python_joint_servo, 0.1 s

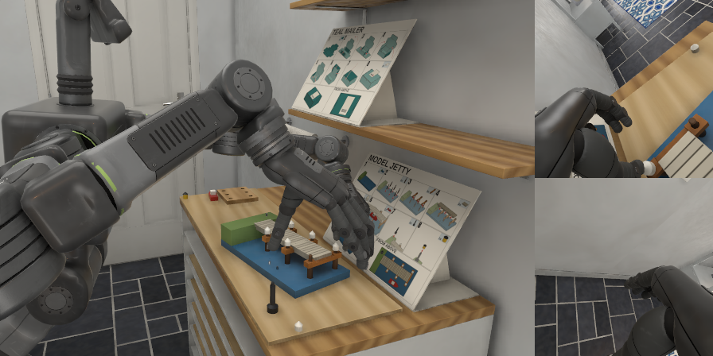R joints 115 87 -84 123 -107 92 -123, 401 -423 1052, 0 0 -100, 91 -42 0, 96, tips 15 -12 123, 21 106 124, 4 106 125, -13 107 122, -28 104 102. L joints 85 12 -82 55 103 -62 -45, 594 -23 870, 0 1 -100, -16 99 1, 43, tips 16 -18 125, 24 -75 126, 6 -76 125, -10 -40 66, -21 -39 60. Torso joints 245. Base. Camera 242 -919 1295, 18 95 -27, 98 -18 0
right.servo_j([2.009, 1.524, -1.474, 2.143, -1.869, 1.605, -2.154])
right.gripper.move(0.096)
right.move_thumb(0.015, -0.012, 0.123)
right.move_index(0.021, 0.106, 0.124)
right.move_middle(0.004, 0.106, 0.125)
right.move_ring(-0.013, 0.107, 0.122)
right.move_little(-0.028, 0.104, 0.102)
left.servo_j([1.489, 0.212, -1.424, 0.967, 1.803, -1.083, -0.779])
left.gripper.move(0.043)
left.move_thumb(0.016, -0.018, 0.125)
left.move_index(0.024, -0.075, 0.126)
left.move_middle(0.006, -0.076, 0.125)
left.move_ring(-0.010, -0.040, 0.066)
left.move_little(-0.021, -0.039, 0.060)
torso.move(0.245)
base.move(0.000, 0.000, 0.000)

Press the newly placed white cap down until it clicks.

right.servo_j([2.008, 1.525, -1.474, 2.144, -1.869, 1.605, -2.154])
left.servo_j([1.495, 0.218, -1.415, 0.975, 1.806, -1.090, -0.775])
left.move_thumb(0.016, -0.018, 0.124)
left.move_index(0.024, -0.076, 0.126)
left.move_little(-0.021, -0.039, 0.059)
